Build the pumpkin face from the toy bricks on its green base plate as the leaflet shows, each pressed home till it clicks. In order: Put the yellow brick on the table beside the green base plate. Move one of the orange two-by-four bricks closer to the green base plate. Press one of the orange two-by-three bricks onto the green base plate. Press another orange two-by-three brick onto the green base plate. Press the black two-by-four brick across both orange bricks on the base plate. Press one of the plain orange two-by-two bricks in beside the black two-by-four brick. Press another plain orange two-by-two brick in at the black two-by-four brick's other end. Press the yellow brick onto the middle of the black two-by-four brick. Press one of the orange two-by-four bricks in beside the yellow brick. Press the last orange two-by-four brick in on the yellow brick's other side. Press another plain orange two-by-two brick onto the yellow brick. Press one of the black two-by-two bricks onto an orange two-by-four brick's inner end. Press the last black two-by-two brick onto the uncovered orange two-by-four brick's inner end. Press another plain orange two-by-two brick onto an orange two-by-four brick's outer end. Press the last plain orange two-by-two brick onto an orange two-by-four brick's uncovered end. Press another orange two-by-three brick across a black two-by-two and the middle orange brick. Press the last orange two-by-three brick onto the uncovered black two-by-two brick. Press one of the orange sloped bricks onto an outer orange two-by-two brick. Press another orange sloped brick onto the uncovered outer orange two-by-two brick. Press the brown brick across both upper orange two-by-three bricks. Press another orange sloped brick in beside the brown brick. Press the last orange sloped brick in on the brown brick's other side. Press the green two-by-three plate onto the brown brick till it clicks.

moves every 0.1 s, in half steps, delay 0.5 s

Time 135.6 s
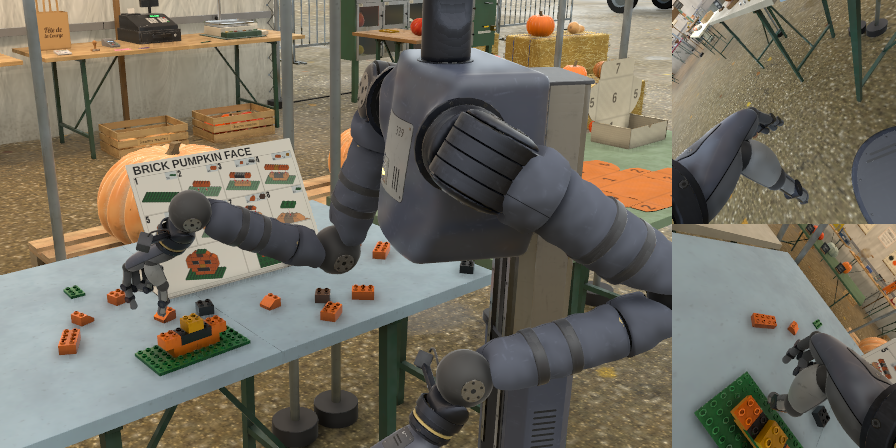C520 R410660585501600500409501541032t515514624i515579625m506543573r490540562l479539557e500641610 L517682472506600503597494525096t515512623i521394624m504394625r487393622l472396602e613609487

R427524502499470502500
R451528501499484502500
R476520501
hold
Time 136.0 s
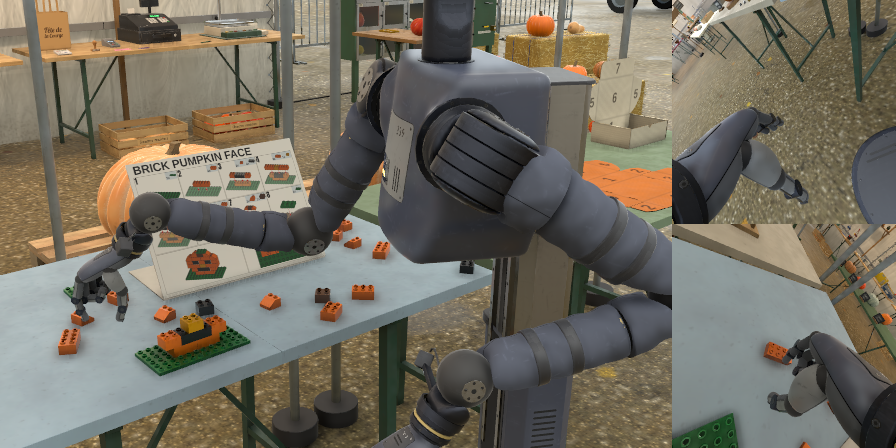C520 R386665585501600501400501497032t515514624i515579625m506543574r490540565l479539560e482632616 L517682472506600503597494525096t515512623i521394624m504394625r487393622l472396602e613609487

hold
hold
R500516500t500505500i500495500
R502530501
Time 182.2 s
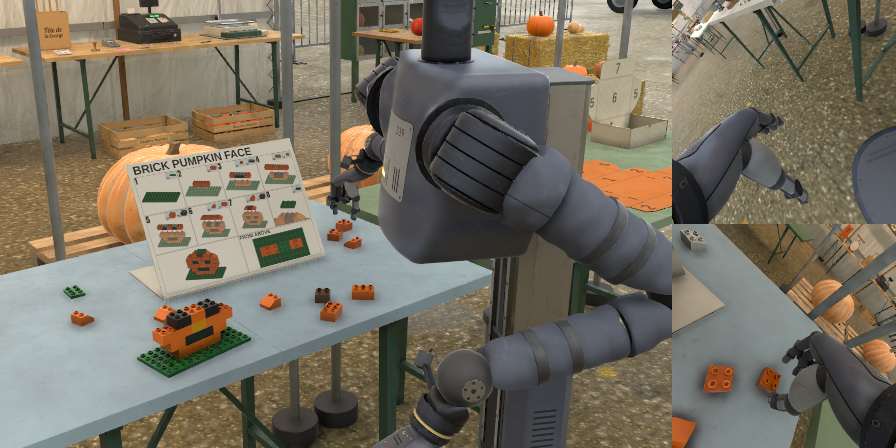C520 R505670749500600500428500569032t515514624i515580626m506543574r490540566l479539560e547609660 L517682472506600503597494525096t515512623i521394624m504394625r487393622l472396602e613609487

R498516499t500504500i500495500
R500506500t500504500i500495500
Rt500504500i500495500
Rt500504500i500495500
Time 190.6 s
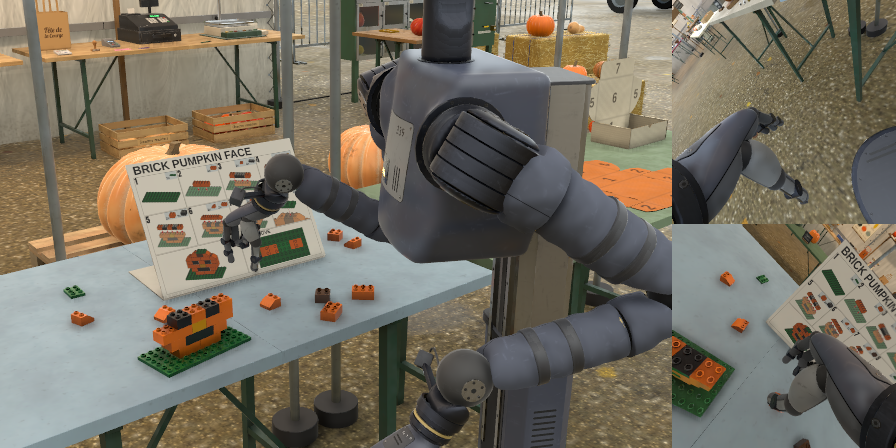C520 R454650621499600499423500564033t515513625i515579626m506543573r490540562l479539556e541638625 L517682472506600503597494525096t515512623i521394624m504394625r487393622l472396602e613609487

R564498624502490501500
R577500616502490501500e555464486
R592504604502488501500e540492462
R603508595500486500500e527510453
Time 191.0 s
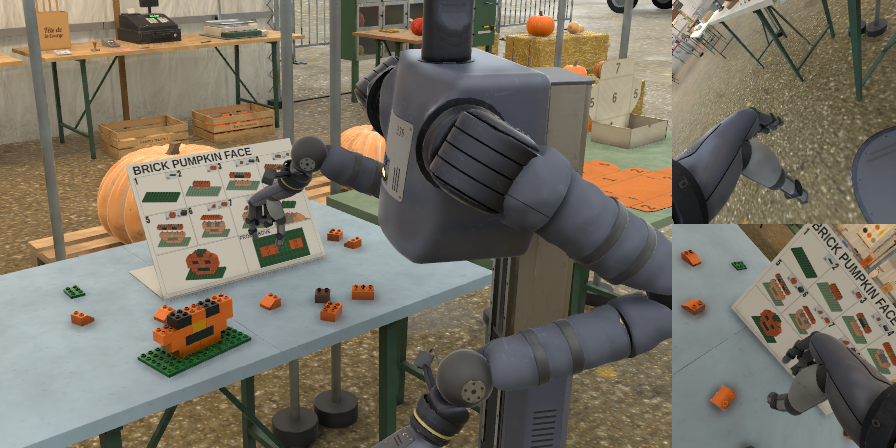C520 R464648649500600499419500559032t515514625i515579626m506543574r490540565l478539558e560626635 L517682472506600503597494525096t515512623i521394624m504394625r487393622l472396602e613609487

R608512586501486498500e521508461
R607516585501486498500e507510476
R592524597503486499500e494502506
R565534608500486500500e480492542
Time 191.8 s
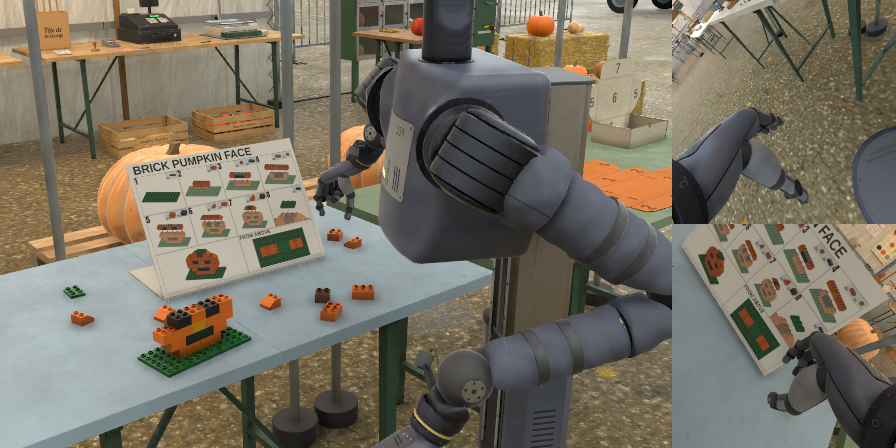C520 R501651694500600499410500544032t515514625i515579626m506543574r490540566l478539560e577616629 L517682472506600503597494525096t515512623i521394624m504394625r487393622l472396602e613609487

R472546556504496498500
R483542532
R493526514501498498500
R497510505
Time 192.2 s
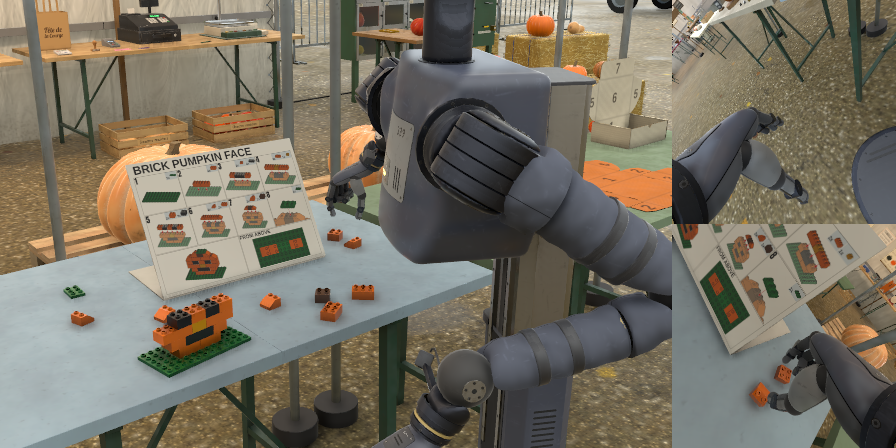C520 R503661721499600499406500533032t515514625i515579626m506543574r490540566l478539560e564614647 L517682472506600503597494525096t515512623i521394624m504394625r487393622l472396602e613609487

hold
hold
R498514499t500504500i500495500
R497528501t500505500
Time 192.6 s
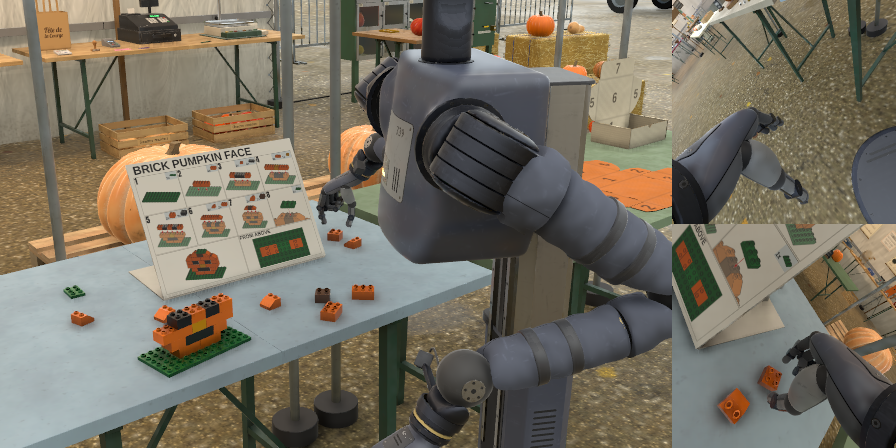C520 R499669730500600499405500531032t515514625i515579626m506543574r490540566l478539560e553613653 L517682472506600503597494525096t515512623i521394624m504394625r487393622l472396602e613609487

R497530501t500505500i500494500
R499524502t500504500i500494500
R500516500t500504500i500494500
Rt500504500i500493500
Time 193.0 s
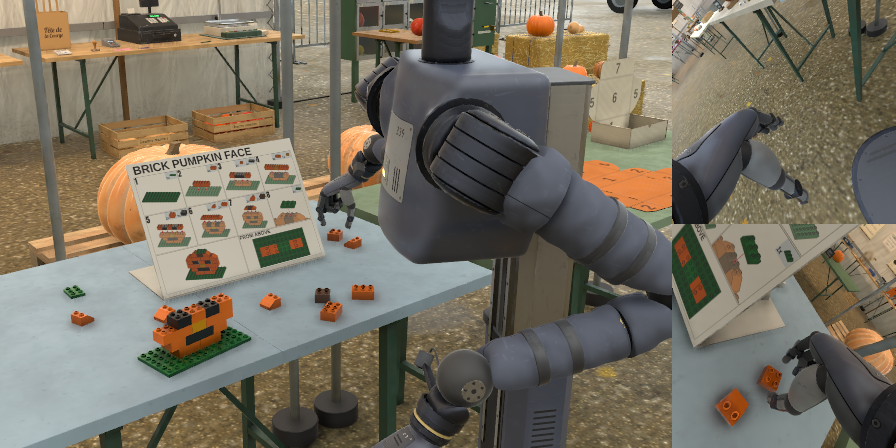C520 R499670730500600500405500531032t515514625i515579626m506543574r490540566l478539560e553613654 L517682472506600503597494525096t515512623i521394624m504394625r487393622l472396602e613609487

Rt500505500i500493500
R500500500t500505500i500493500
Rt500506499i501492498
Rt502520495i504480493m500500498r500500498l501501498
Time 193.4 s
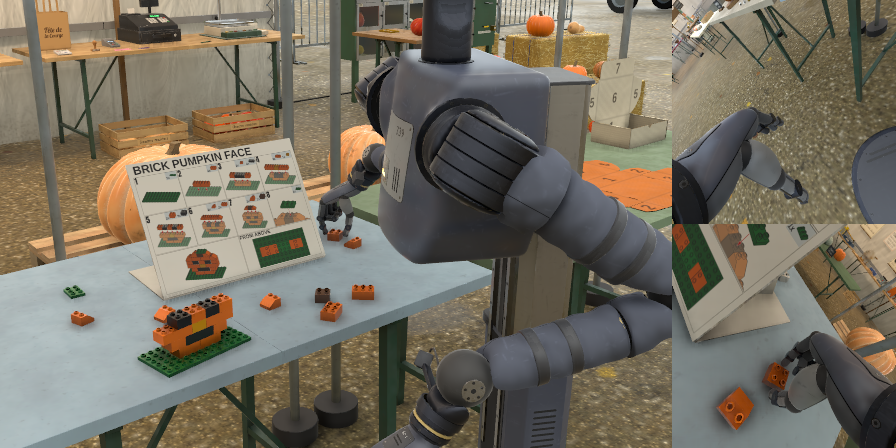C520 R499676730500600500405500531023t515520625i515572626m507543574r490540566l478539560e550615653 L517682472506600503597494525096t515512623i521394624m504394625r487393622l472396602e613609487

Rt503532488i506469486m500500497r500500497
R500496500t504537485i506466483m500500497r500500497l501501497
R500472500t504538485i506465483m500500497r500500497
R504448493t504537485m500500497r500500497l500500498
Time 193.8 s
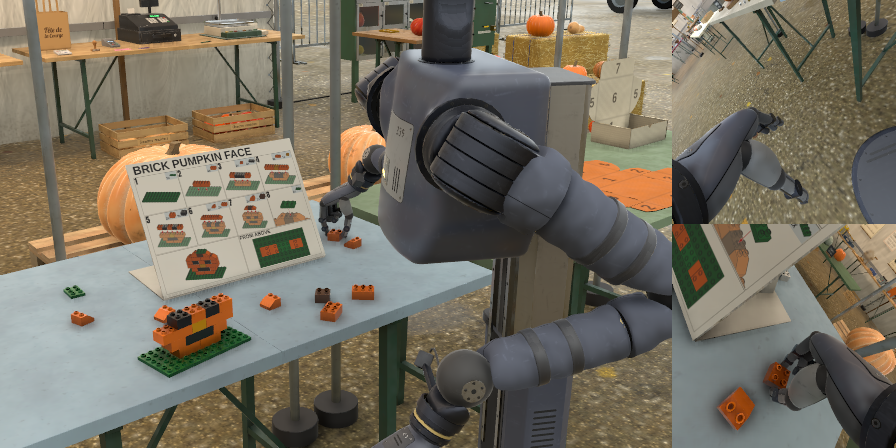C520 R499676730500600500405500531017t515523625i515566626m507543574r490540566l478539560e550615653 L517682472506600503597494525096t515512623i521394624m504394625r487393622l472396602e613609487

R524436468m500500497r500500497l500500498
R542438437500502500500m500500497r500500497l500500498
R541444405500504500500
R522452383500504500500m500500497r500501497l500501498
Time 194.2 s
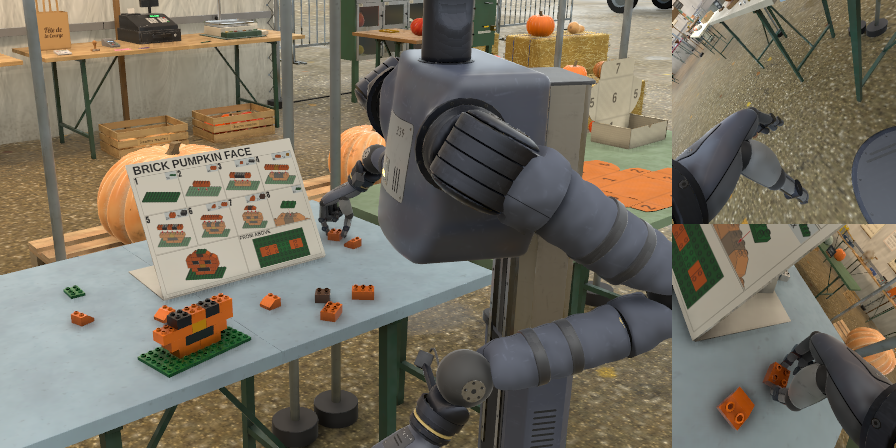C520 R499676730500600500405500531014t515525624i516565625m507544571r490540563l479540557e550615653 L517682472506600503597494525096t515512623i521394624m504394625r487393622l472396602e613609487

R485468375499504502500
R453480375499506502500
R431488380497506501500m500501498r499501499l500501498
R424490383498506499500
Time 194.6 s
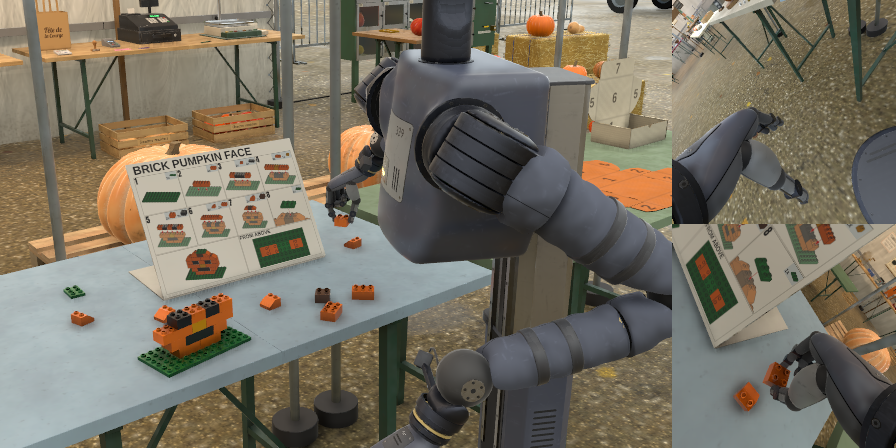C520 R504663722500600500405500532014t515525624i516565625m507544567r490540560l479540554e561614648 L517682472506600503597494525096t515512623i521394624m504394625r487393622l472396602e613609487

R421490383498508499500
R420490385499508502500t505537485r500501499e473542461
R422490386499508502500e462546463
R422490386499508502500e464534481
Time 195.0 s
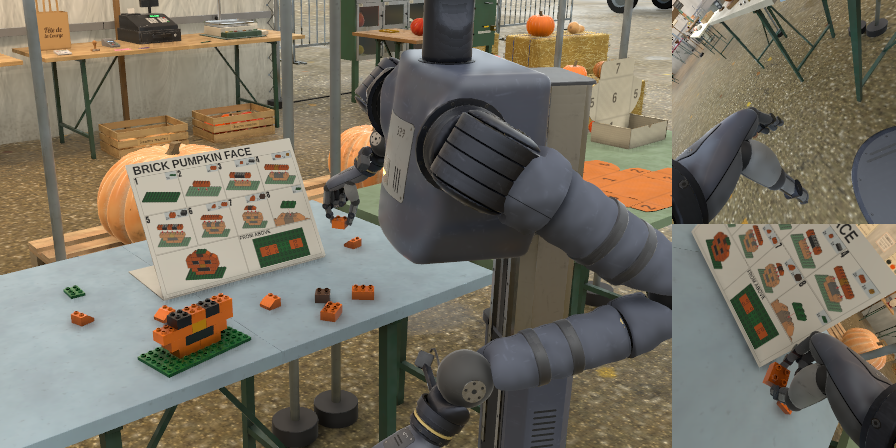C520 R500656695500600501407500536014t515525624i516565625m507544565r490541557l478541552e575617632 L517682472506600503597494525096t515512623i521394624m504394625r487393622l472396602e613609487

R421490388498510499500e475510517
R422492386498510499500e460516521
R422490386500510500500e432540498
R422490386499512502500e409558478
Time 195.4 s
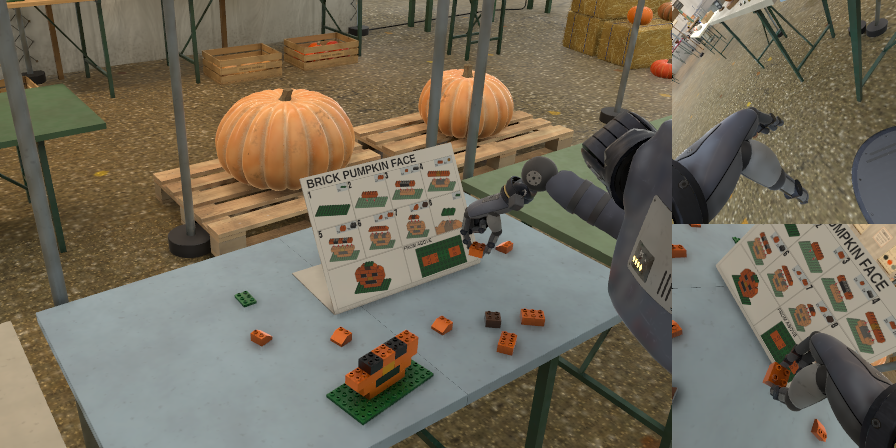C528 R579693579500600501412500547015t515525624i516565625m507545563r490542556l478542551e664663525 L597721379506600503598494517096t515512623i521394624m504394625r487393622l472396602e694648387

R412490391499512502500e401546501
R414492392500512500500e392538504
R417492391500512500500e383536480
R418492389498512499500e378534459
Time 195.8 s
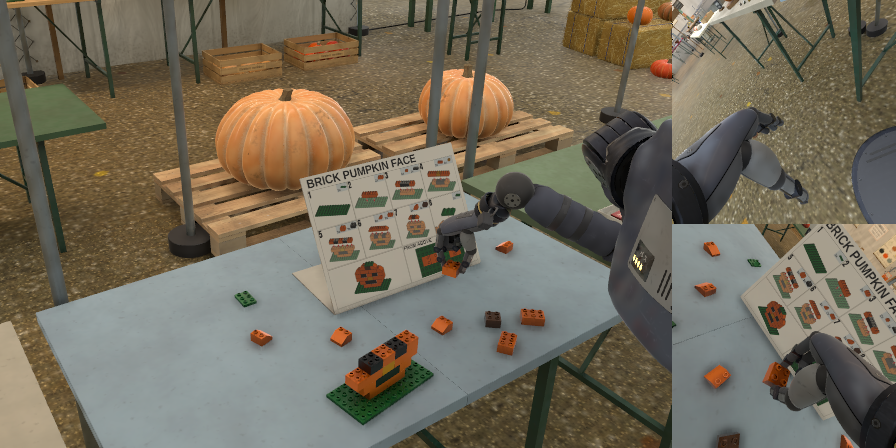C528 R558690553500600500416500554015t515525624i516565625m507545563r490542556l478542551e652671525 L597721379506600503598494517096t515512623i521394624m504394625r487393622l472396602e694647387

R421492384498512499500e378522468
R423494383500510500500e385512460
R426496387500510500500e396508437
R429498389498510499500e407502420
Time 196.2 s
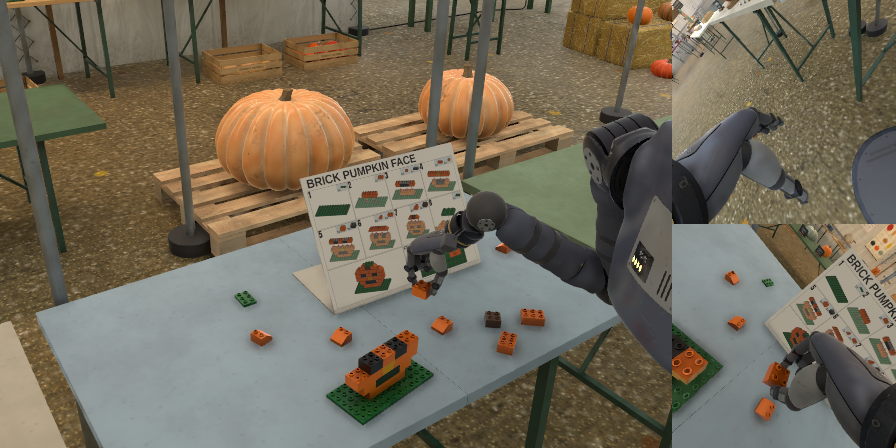C528 R542689533500600501421499561015t515525624i516565625m507545563r490542556l478542551e636678524 L597721379506600503598494517096t515512623i521394624m504394625r487393622l472396602e694648387

R438502398498508499500e425494426
R448508413500506500500e446492437
R464518438499504502500e472494457
R478526462499502502500
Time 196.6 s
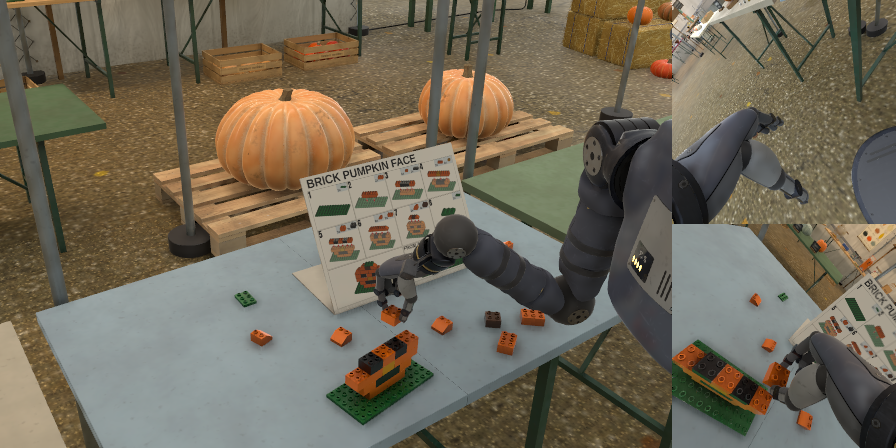C528 R526687509500600501426500568015t515525624i516565625m507545563r490542556l478542551e610683516 L597721379506600503598494517096t515512623i521394624m504394625r487393622l472396602e694648387

R491520483
R497508496
hold
hold
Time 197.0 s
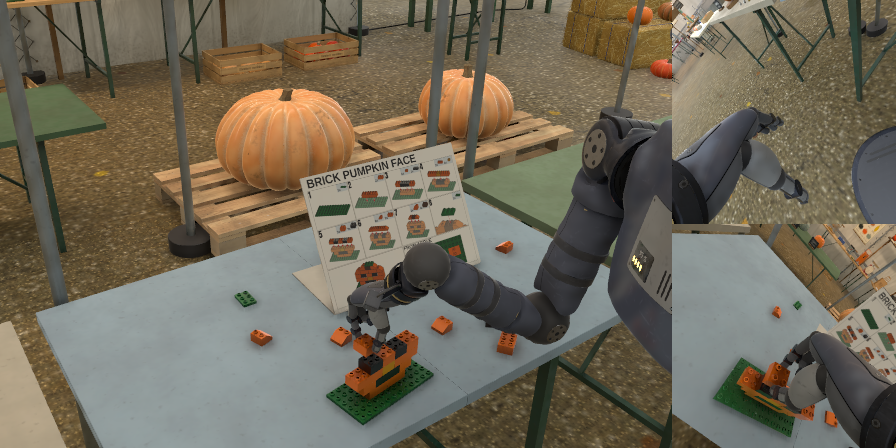C528 R513688488500600501431500572015t515525624i516565625m507545563r490542556l478542551e594682501 L597721378506600503598494517096t515512623i521394624m504394625r487393622l472396602e694647387

R498506503498502499500
R497514505498504499500
R498522503
R501524503
R502520501
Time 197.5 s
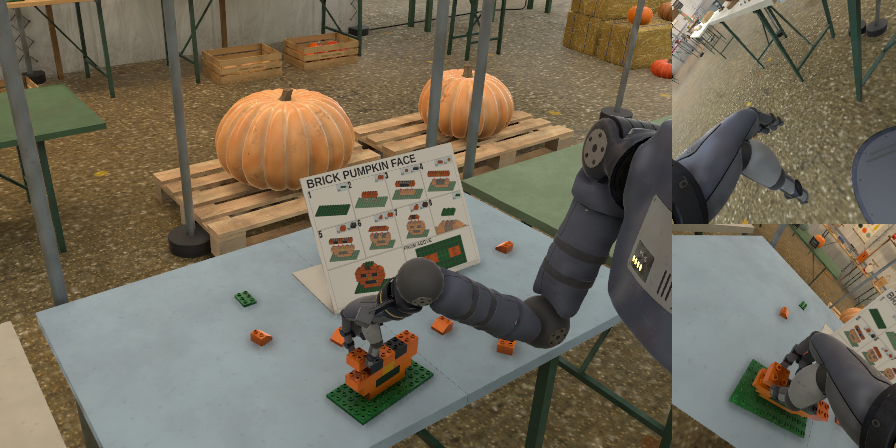C528 R511691485500600500431500572015t515525624i516565625m507545563r490542556l478542551e593682497 L597721379506600503598494517096t515512623i521394624m504394625r487393622l472396602e694647387

R502514501
R502510501
R500510500
R500510500
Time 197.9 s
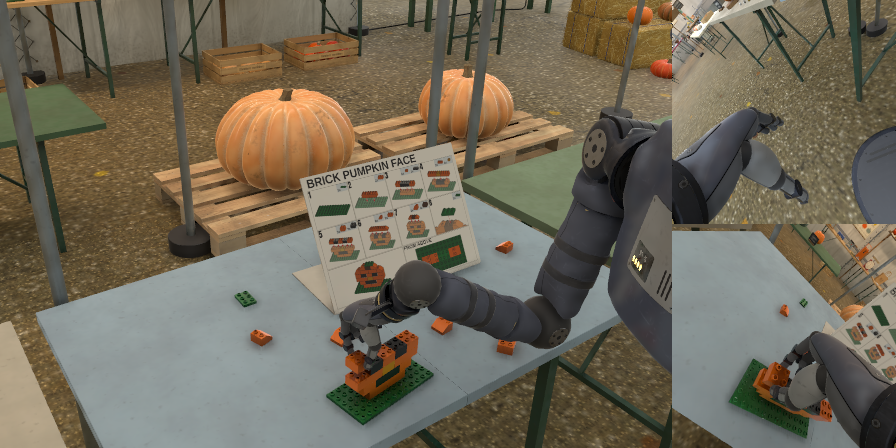C528 R511695486500600499432501574015t515525624i516565625m507545563r490542556l478542551e594683497 L597721379506600503598494517096t515512623i521394624m504394625r487393622l472396602e694648387

R500508500
R500510500498500499500
hold
R500510500
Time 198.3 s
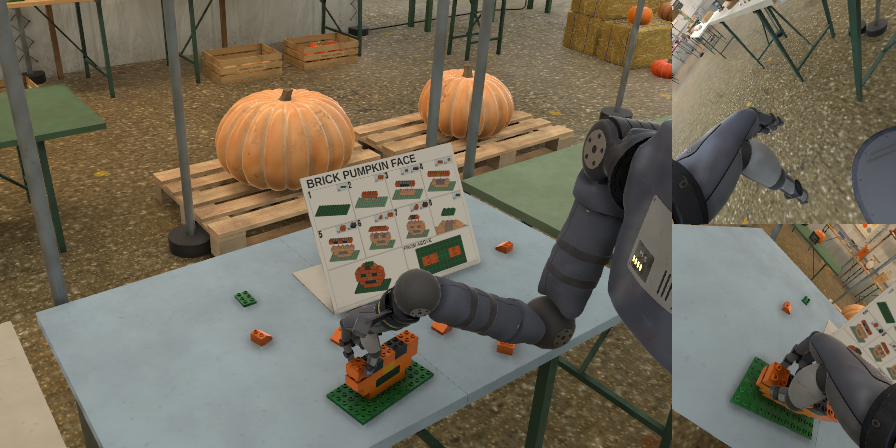C528 R511698486500600499432501574015t515525624i516565625m507545563r490542556l478542551e595683498 L597721379506600503598494517096t515512623i521394624m504394625r487393622l472396602e694647387

hold
hold
hold
hold
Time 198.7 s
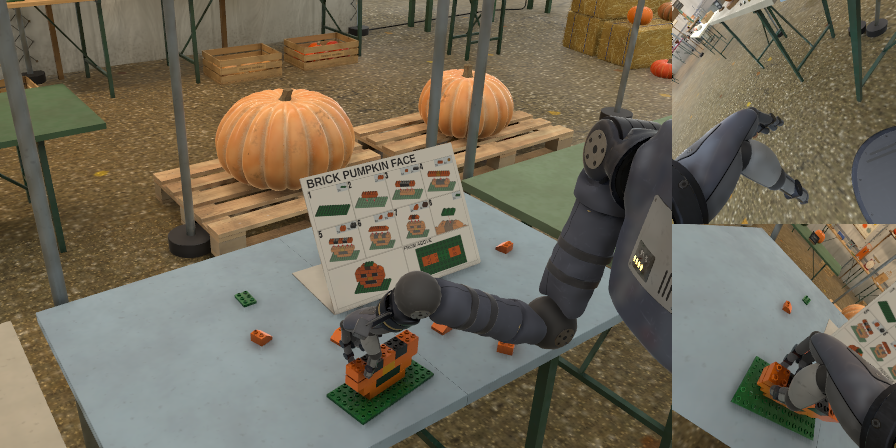C528 R511698486500600499432501574015t515525624i516565625m507545563r490542556l478542551e596683498 L597721379506600503598494517096t515512623i521394624m504394625r487393622l472396602e694647387

R500512500
R500514500
R500514500
R500514500
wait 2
R500508500
R500504500
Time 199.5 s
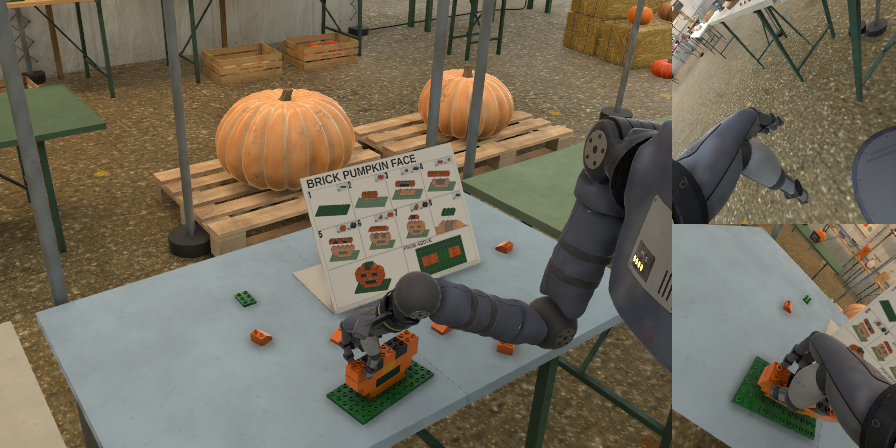C528 R511699486500600499432501574015t515525624i515565625m507545563r490542556l478542551e596683498 L597721379506600503598494517096t515512623i521394624m504394625r487393622l472396602e694648387

hold
hold
R500502500t504529490i504473489
R500500500t501510498i501490498
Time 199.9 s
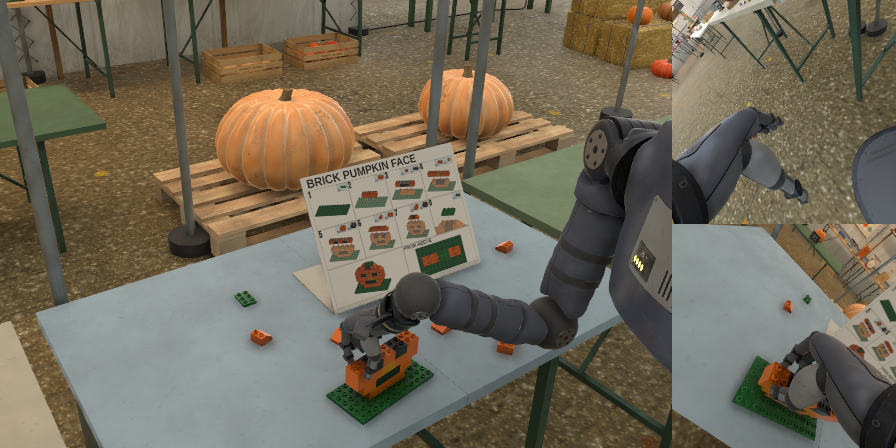C528 R511699486500600499432501574015t515525624i515565625m507545563r490542556l478542551e596683498 L597721379506600503598494517096t515512623i521394624m504394625r487393622l472396602e694648387

R500500500t498499500i497501500
R499496502t501497500i491502500
R502476505500498500500t503497500i498503500
R500456516500492500500t502497499i499504499
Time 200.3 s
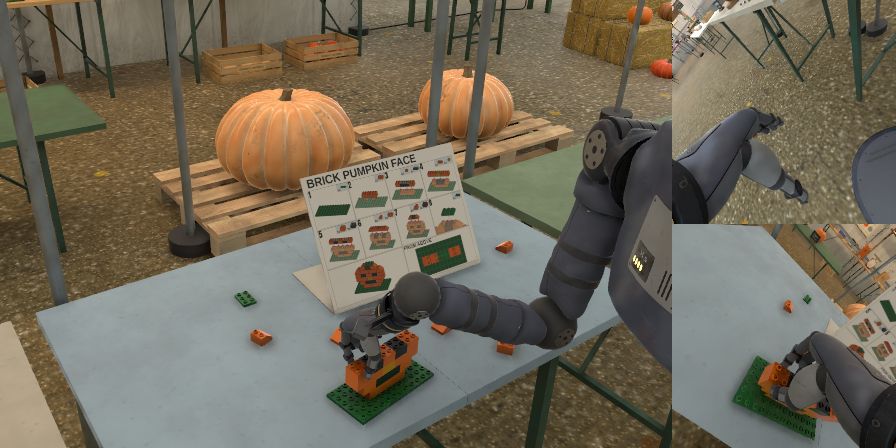C528 R511699486500600499432501574015t517525625i520565626m507545563r490542556l478542551e596683497 L597721379506600503598494517096t515512623i521394624m504394625r487393622l472396602e694648387

R502456549500480500500t500491499i498511499m500499505r500500503l500498504
R504472587500468500500t500492500i498511500m500500506r500499504l500499503e510496597
R508490617500458500500t500495500i499508500m500500506r500498507l501498506e534492631
R513502629500450500500m499500506r500500504l501500503
